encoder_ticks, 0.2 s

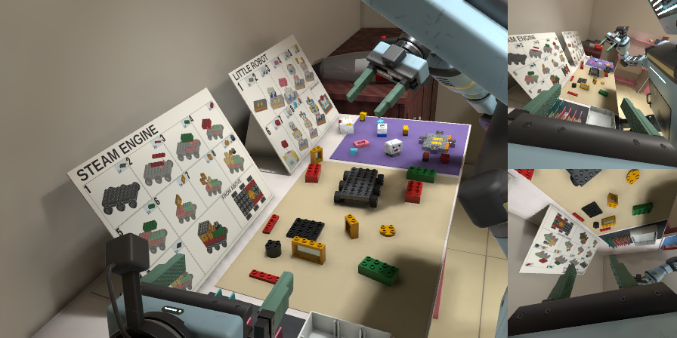R joints 71 56 1 127 -80 85 -24, 460 -250 249, 41 71 -58, -91 34 -22, 61. L joints 41 66 20 116 138 -75 132, 415 306 266, 18 -95 -24, -98 -19 0, 110. Torso joints 297. Base. Camera 182 586 577, 49 -73 -47, -85 -51 -10
2851,2682,2054,3488,1133,3014,1776,61,2515,2794,2281,3365,3623,1196,3549,110,297,0,0,2048

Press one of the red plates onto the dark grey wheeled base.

2995,2617,1848,3452,989,3072,1754,32,2515,2794,2282,3364,3623,1195,3548,110,298,0,0,2048
